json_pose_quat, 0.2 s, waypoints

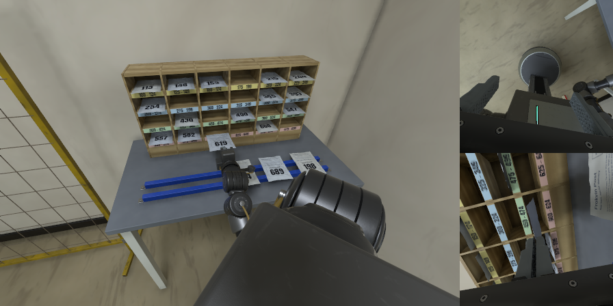R 467 -581 907, 71 -69 -12, -9 9 -99, 3. L 300 119 1289, 0 0 -100, 0 -100 0, 110. Base. Head -57 39. Camera 98 -71 1401, 43 -65 -63, -83 -55 0
{"right": {"position": [0.467, -0.581, 0.907], "rotation": [0.258, -0.292, 0.691, -0.609], "gripper": 0.003}, "left": {"position": [0.300, 0.119, 1.289], "rotation": [0.001, 1.000, 0.001, 0.000], "gripper": 0.110}, "base": [0.000, 0.000, 0.000], "head": [-0.986, 0.680]}

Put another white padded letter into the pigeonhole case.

{"right": {"position": [0.479, -0.593, 0.906], "gripper": 0.000}}
